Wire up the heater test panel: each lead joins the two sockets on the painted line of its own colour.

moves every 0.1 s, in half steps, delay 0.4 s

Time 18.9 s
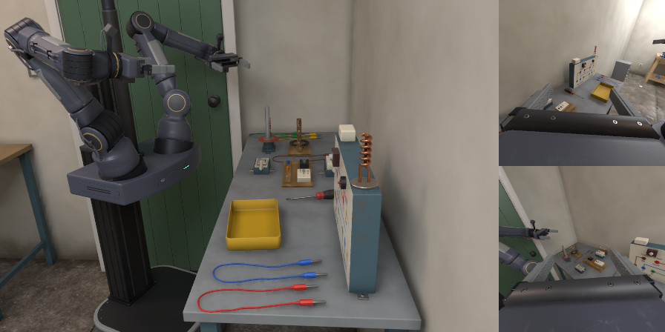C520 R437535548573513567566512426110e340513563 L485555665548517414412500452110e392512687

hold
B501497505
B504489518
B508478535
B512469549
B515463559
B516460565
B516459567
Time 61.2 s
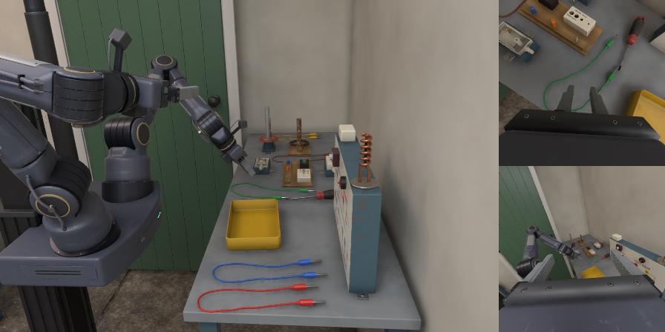C520 R458535459541513590590512457110e363512435 L496637591555582513531494405031e421551636

L530494472503534491500
L530496472503534491500e508510503
L528500474503534492500e513512500
L529514476503530492500
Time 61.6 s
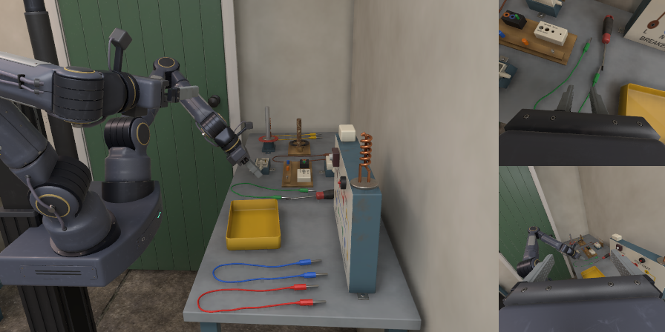C520 R458535459541513590590512457110e363512435 L504636585562578500504496400031e423552637

L528526480502522494500
L522532484501512498500
L516530491
L505518497
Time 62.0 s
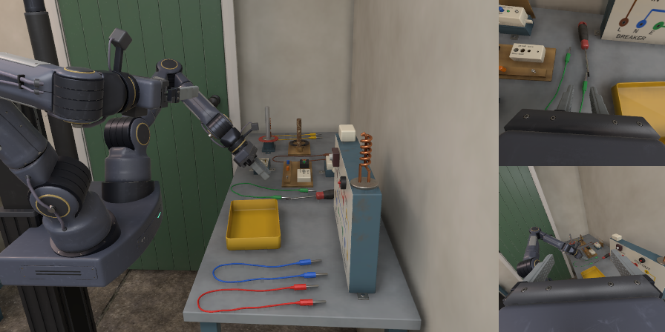C520 R458535459541513590590512457110e363512435 L511636579565574485479499402031e426555637

L500504500
hold
hold
L501522498501496498497
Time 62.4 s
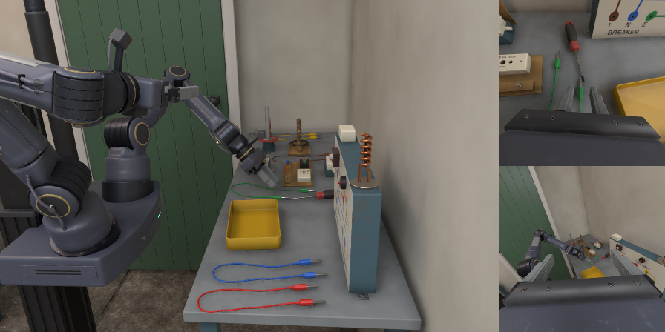C520 R458535459541513590590512457110e363512435 L515643576565574480471500404031e431562638

L505544497501494498495
L505550497500494500500
L503538499500494500500
L501522498
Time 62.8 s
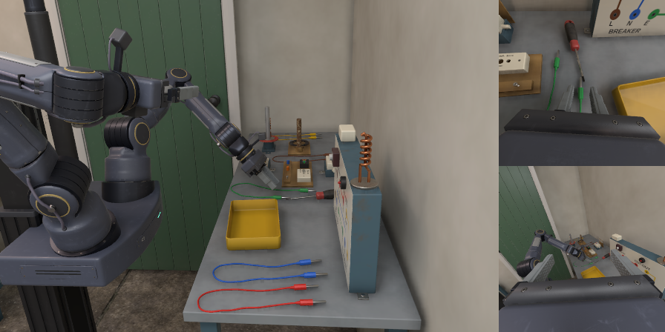C520 R458535458541513590590512457110e363512435 L515645576565573481472500404031e431565639

hold
hold
L498498499500500500475
hold
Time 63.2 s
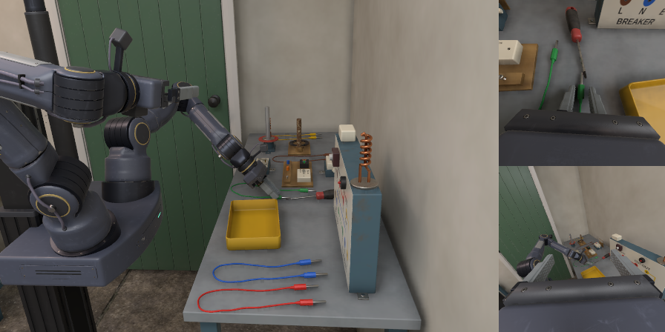C520 R458535459541513590590512457110e363512435 L517654576566573484476500403026e434576640

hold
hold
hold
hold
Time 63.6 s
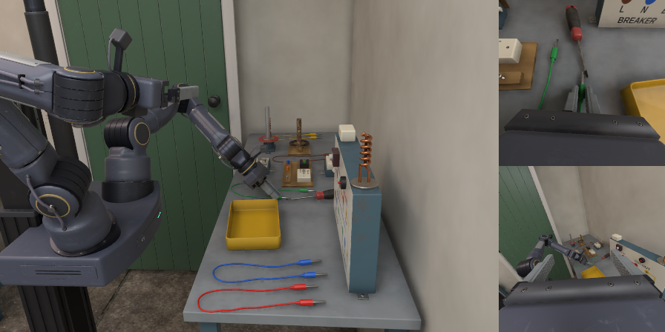C520 R458535459541513590590512457110e363512435 L517654576566573484476500403013e434576640

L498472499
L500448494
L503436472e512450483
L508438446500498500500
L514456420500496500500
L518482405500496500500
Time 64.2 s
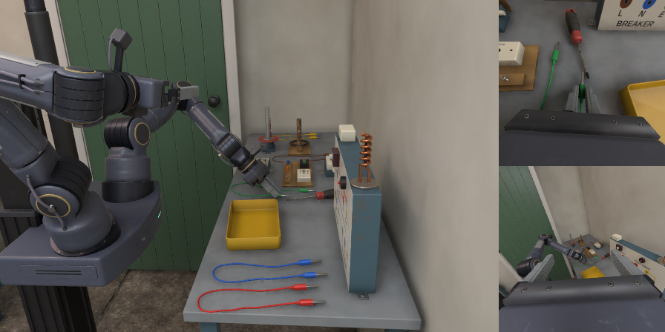C520 R458535459541513590590512457110e363512435 L517648575566573484476500403013e434570639

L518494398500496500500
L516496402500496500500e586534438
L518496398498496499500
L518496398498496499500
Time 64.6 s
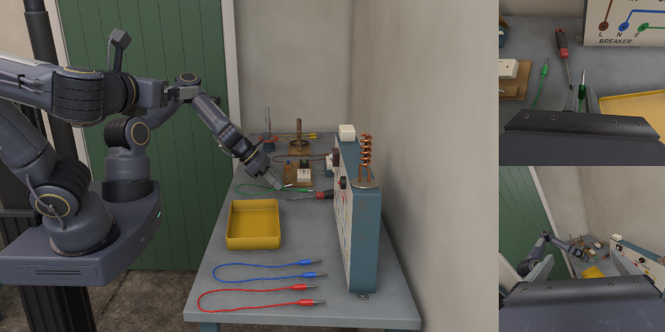C520 R458535459541513590590512457110e363512435 L520639559566573485478500402013e446568632

L516496398501496498500
L514496401501496498500
L517494400500496500500e559522408
L516494402500496500500
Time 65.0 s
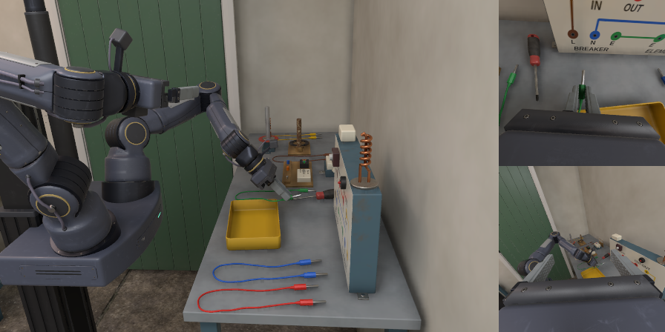C520 R458535459541513590590512457110e363512435 L524639537567573487481499402012e464574617

L517496400500496500500
L516496402500496500500
L516496402498496499500
L518496411498496499500e519518412
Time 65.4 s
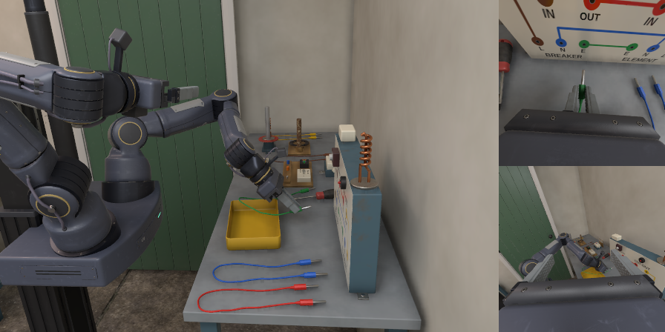C520 R458535458541513590590512457110e363512435 L528638515567573489484500401012e477578597

L525496432
L533496458
L534496482501500498500
L527498494
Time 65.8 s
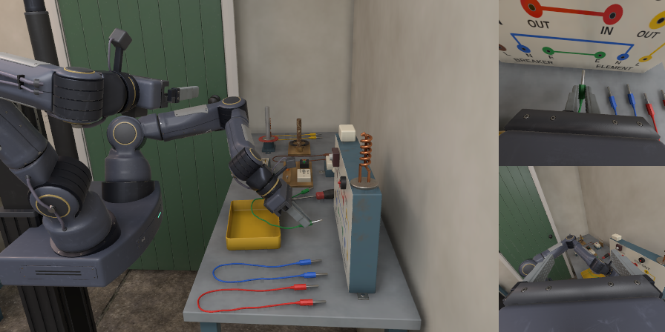C520 R458535458541513590590512457110e362512435 L533638494567573492488500401012e483580576

L517498499
hold
hold
hold
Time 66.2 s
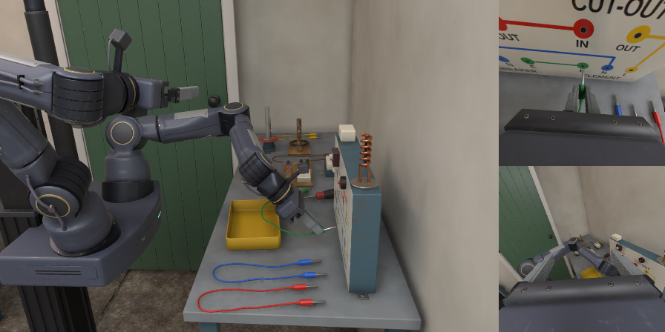C520 R458535458541513590590512457110e363512435 L540638488568573492488500401012e484581568

hold
hold
L497496503
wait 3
L506498502
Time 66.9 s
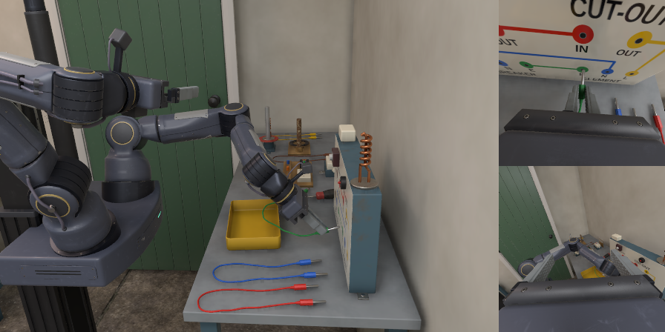C520 R458535458541513590590512457110e363512435 L540638488568573492488500401012e484581568

L513498500
L515500501
L513500500
hold
hold
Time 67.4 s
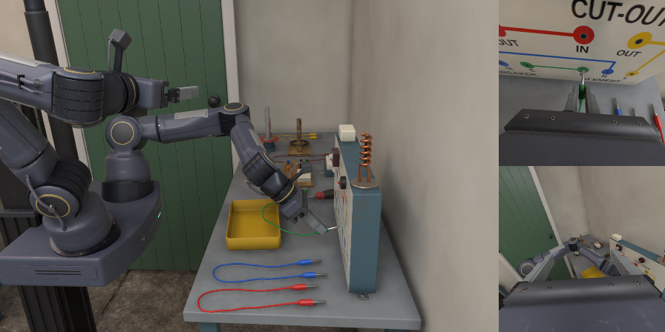C520 R458535458541513590590512457110e363512435 L542637488568573492488500401012e484581568

L508494503
hold
L506494502
L497496503499498497500
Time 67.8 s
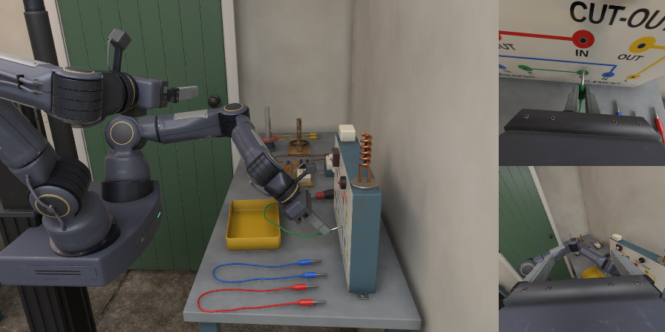C520 R458535458541513590590512457110e363512435 L543638488567574492488500401012e484582568

L485496506500500500500
L484500505502500507500
L490500503500500513500
L496500501501500515500
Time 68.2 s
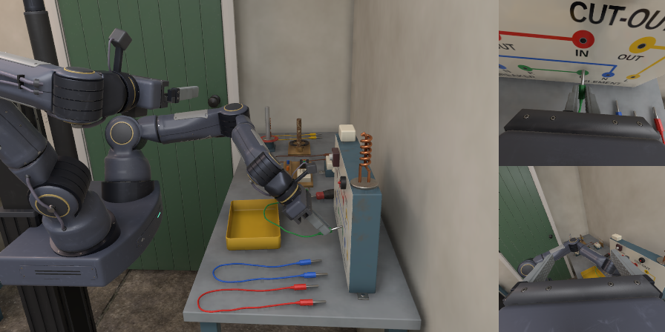C520 R458535458541513590590512457110e363512435 L543638488567574492489500401012e484582568

L497502501502500513500
L496502499502500513500
L496502501501500515500
L497500501501500515500
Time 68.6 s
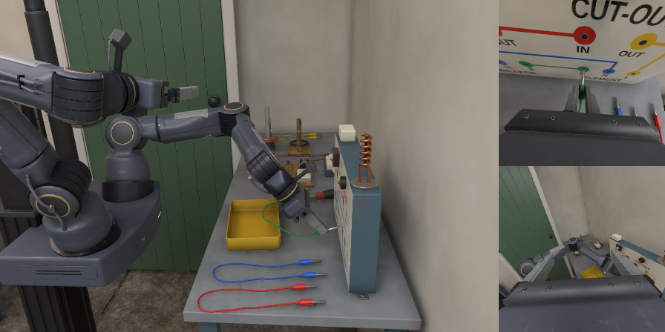C520 R458535458541513590590512457110e363512435 L541638489561579493488500401012e484581568

L498500499502500513500
L503500499501500509500
L508500501501500504500
L515498501499500502500
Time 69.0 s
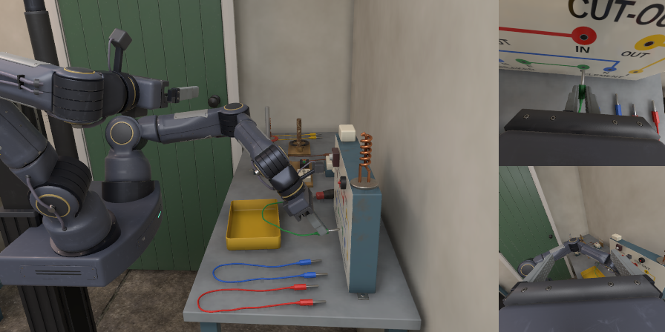C520 R458535458541513590590512457110e363512435 L541639488552585494488500401012e484581566

L517498499
hold
hold
hold
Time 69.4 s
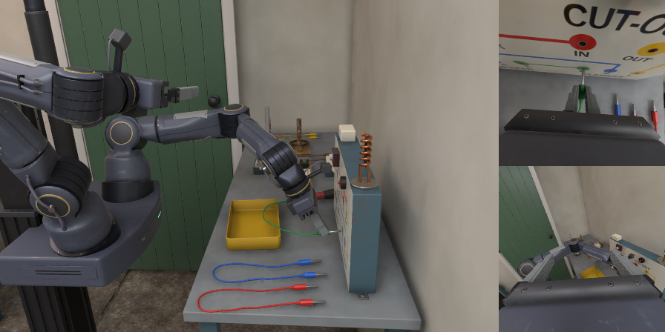C520 R458535458541513590590512457110e362512435 L542639488548587494488500401012e484582564

hold
hold
L499496497
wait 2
L503496497499502497500
L507494498498502493500
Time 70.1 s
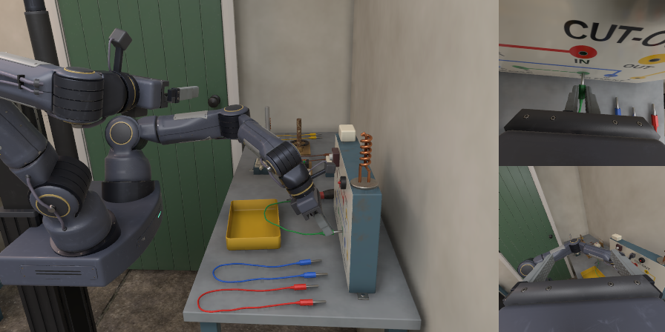C520 R458535458541513590590512457110e363512435 L544639488548587495489500401012e484582563

L508494496497502490500
L508494496498502489500
L503496497498502489500
L505496497498502487500
L505496497498502487500
